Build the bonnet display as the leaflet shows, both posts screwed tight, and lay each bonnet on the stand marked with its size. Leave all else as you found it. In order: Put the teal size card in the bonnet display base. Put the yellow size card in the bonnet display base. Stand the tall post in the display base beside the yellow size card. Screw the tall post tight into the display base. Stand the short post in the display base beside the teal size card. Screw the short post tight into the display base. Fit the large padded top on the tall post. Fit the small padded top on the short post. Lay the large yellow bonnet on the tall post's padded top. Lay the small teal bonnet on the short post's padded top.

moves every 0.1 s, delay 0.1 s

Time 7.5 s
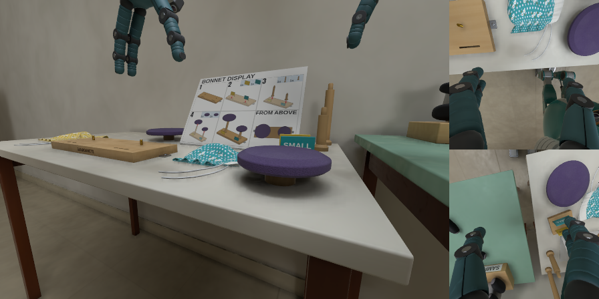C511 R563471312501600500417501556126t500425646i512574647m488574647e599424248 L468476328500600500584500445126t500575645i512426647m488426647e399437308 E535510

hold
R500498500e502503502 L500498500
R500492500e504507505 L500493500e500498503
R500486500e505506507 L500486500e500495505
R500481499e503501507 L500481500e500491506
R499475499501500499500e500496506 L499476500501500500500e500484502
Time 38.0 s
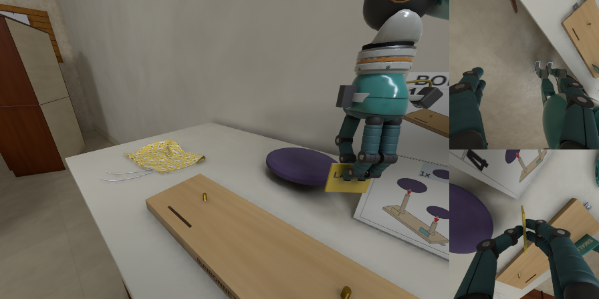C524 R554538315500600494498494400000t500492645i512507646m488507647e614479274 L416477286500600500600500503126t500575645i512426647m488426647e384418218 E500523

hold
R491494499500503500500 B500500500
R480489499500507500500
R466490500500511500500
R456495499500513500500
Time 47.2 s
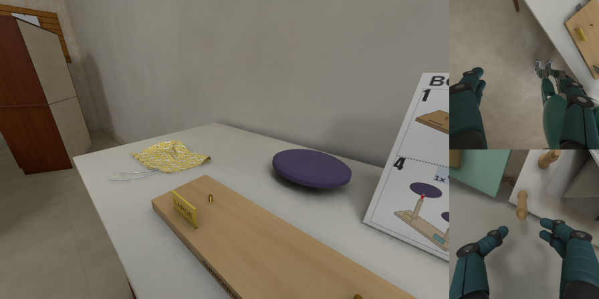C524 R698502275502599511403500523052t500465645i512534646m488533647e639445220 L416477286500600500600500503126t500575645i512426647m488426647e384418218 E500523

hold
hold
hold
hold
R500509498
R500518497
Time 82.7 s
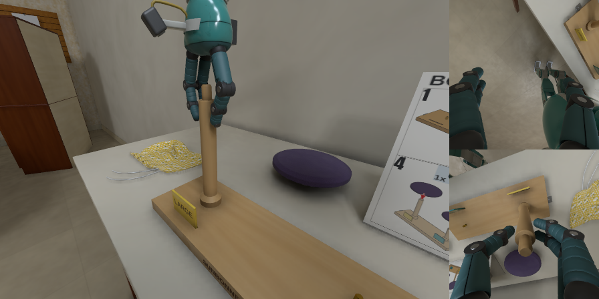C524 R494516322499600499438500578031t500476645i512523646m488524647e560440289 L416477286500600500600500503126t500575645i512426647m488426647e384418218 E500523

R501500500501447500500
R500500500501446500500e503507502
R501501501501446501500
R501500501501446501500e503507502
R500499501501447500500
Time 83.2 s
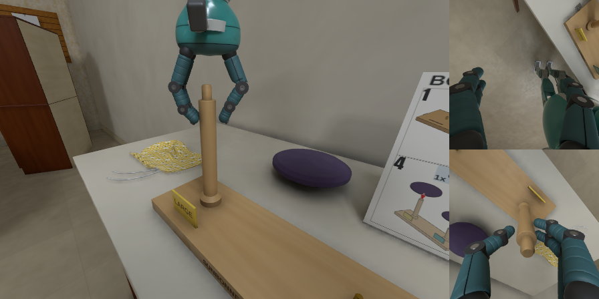C524 R495516323498600499401498489031t500476645i512524646m488524647e562445291 L416477286500600500600500503126t500575645i512426647m488426647e384418218 E500523

R499500501502450500500
R500501500501468500500
R500500500
hold
hold
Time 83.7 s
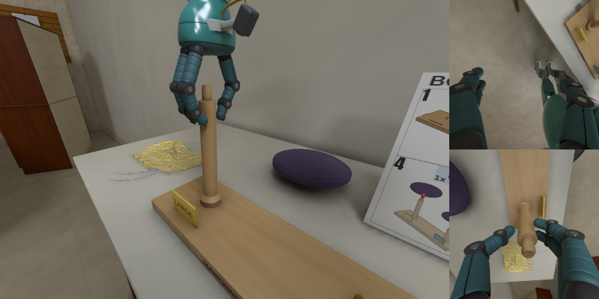C524 R494516323499600500429499429031t500476645i512524646m488524647e562448291 L416477286500600500600500503126t500575645i512426647m488426647e384418218 E500523

Rt500505500i500496500m500495500
hold
Rt500505500m500495500
Rt500505500i500496501m500500499
Rt500505500i500496500
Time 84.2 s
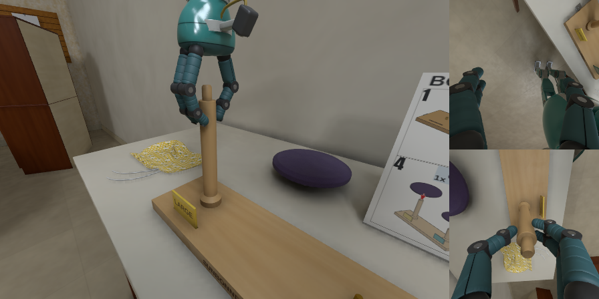C524 R494516323499600500429499430023t500481645i512520646m488521647e562448291 L416477286500600500600500503126t500575645i512426647m488426647e384418218 E500523

Rt500501500i500500499m500498500
Rt500508497i500494498m500490498
Rt500515493i500487495m500484495
R500500500500512500500t500516493e499496499
R501500500499533500500t500516493i500487496m500485495
R500500500499547500500t500516493i500487496e499492498
R500500500499553500500t500517493m500485495
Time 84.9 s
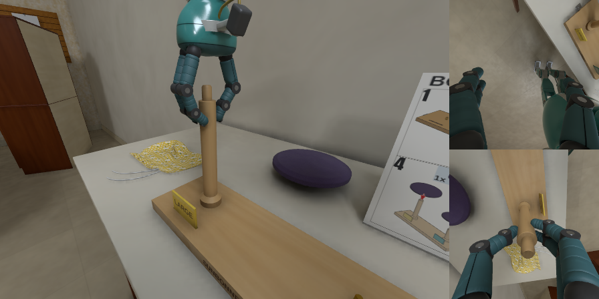C524 R494517323499600499415499447019t500483645i512518646m488519646e562447291 L416477285500600500600500503126t500575645i512426647m488426647e384418218 E500523

R500499500499554500500t500518492i500485495m500484495e497491498
R500499500499553500500t500521491i500484494m500482494
R499500500499553500500t500523489i500482493m500480493e496490497
R499500500499554500500
R500500500499553499500m500481493
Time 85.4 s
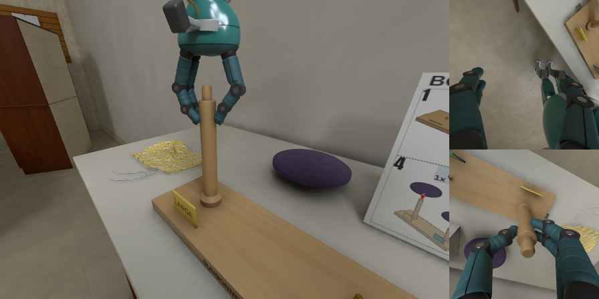C524 R494517322498600499409499542018t500483645i512518646m488519646e561442290 L416477286500600500600500503126t500575645i512426647m488426647e384418218 E500523

R500500499499553500500e495490497
R500500499499554500500
R499500499498553500500e493489496
R499500499498553500500
R498500500498554500500
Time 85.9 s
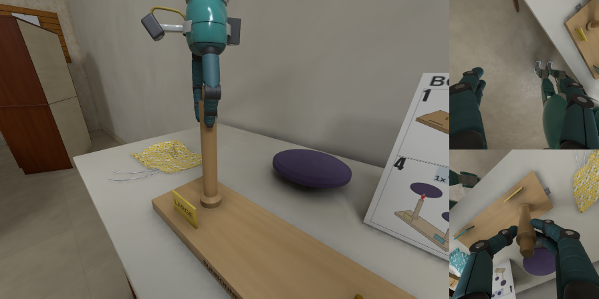C524 R494517322498600500486500599018t500483645i512518646m488519646e558437288 L416477286500600500600500503126t500575645i512426647m488426647e384418218 E500523

R498500500498554499500e490490495
R497500501499554499500
R497499501499551500500
R499500500499547500500i500486494m500478491e492492496
R501500499499540500500i500489495m500475490
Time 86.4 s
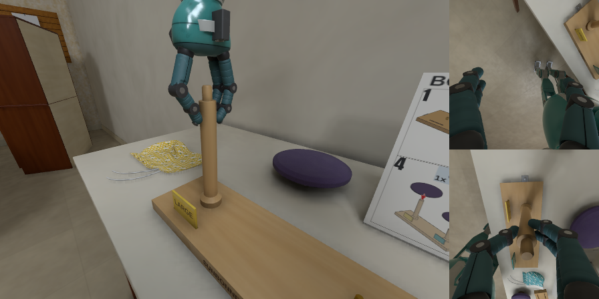C524 R493517323499600500574501567016t500485645i512514645m488522647e554432285 L416477286500600500600500503126t500575645i512426647m488426647e384418218 E500523

R501500498498534500500
R501499497498528500500i500494497m500473489e495494496
R500500496499521500500i500497499
R500500496499514500500
Rm500470488
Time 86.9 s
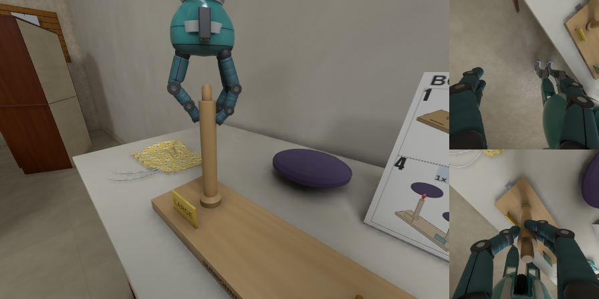C524 R493517324498600500599501515012t500486644i512508643m488523647e550429283 L416477286500600500600500503126t500575645i512426647m488426647e384418217 E500523

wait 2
Rt500511496i500499500m500484496
Rt500501500i500501500m500499500
Rt500498500i500502500m500501500
Rt500497500i500503500m500502500
R500500495t500496500i500504500m500503500
Rt500491500i500514501m500506499
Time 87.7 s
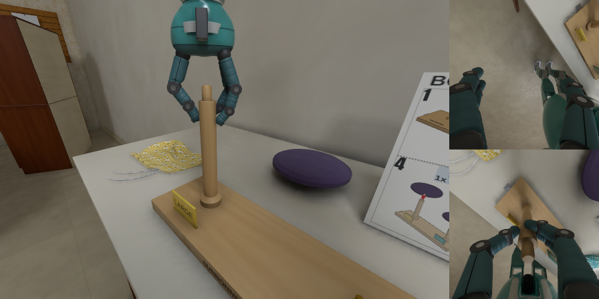C524 R493517324498600500600502509016t500484645i512508643m488526648e550429283 L416477286500600500600500503126t500575645i512426647m488426647e384418218 E500523

Rt500483501i500522503m500514499
Ri500528503m500510499
R500500497500500500500t500490500i500528501m500503499
R500500500i500511501
Rt500498500i500500501m500497500
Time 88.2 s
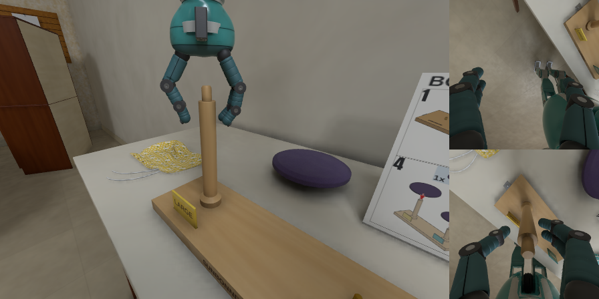C524 R492517323498600499600502509052t500467645i512535646m488537647e550429284 L416477285500600500600500503126t500575645i512426647m488426647e384418218 E500523

Ri500494500
R500493500i500495500
R500480500
R500469500
R500465499500499500500
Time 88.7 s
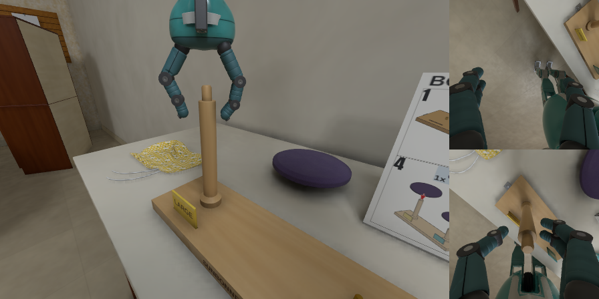C524 R493513323498600499600502509052t500465645i512534646m488534647e551427283 L416477286500600500600500503126t500575645i512426647m488426647e384418218 E500523

R502464500500492500500e504486492
R505465501499480499500e505490494
R511468501498471499500e508494497
R519474502498467499500
R525476503499467499500
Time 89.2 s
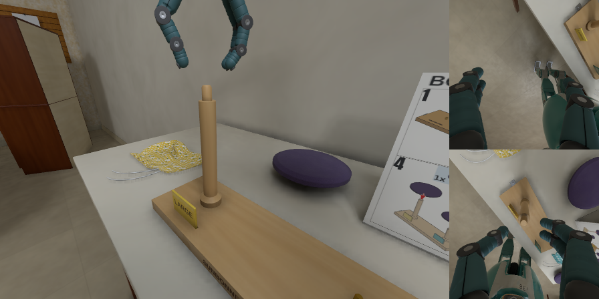C524 R495494323500600498594501534052t500465645i512534646m488534647e554421280 L416478286500600500600500503126t500575645i512426647m488426647e384418218 E500523

R529485503498466498500
R531489503498466498500
R533491504499466498500e523499498
R534493503499466498500e522498497
R534494503499466498500
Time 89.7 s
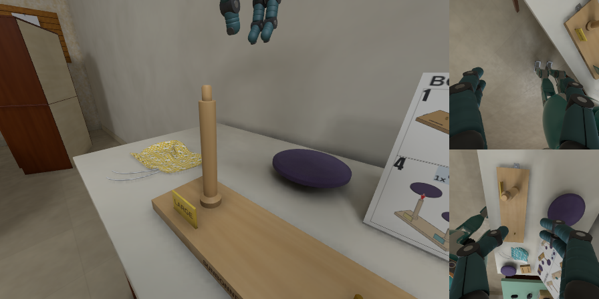C524 R511485325504600496555501583052t500465645i512534646m488534647e566421280 L416477286500600500600500503126t500575645i512426647m488426647e384418218 E500523

R533496503500466498500
R534498504500467498500
R535498504500467498500e527501493
R536499503500466497500
R535500503501466497500
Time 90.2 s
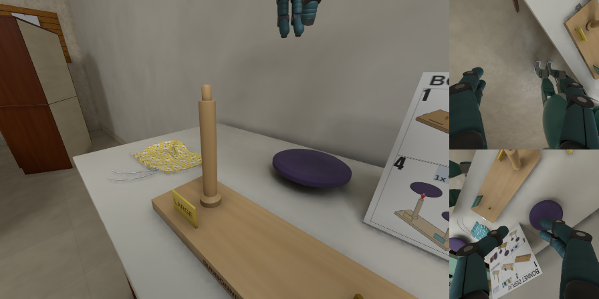C524 R529483328509600500496501600052t500465645i512534646m488534647e580422278 L416477286500600500600500503126t500575645i512426647m488426647e384418218 E500523

R534501503501467498500
R535501503501467498500e529503488
R536501503501466498500
R535501503501466498500
R535502503502467498500
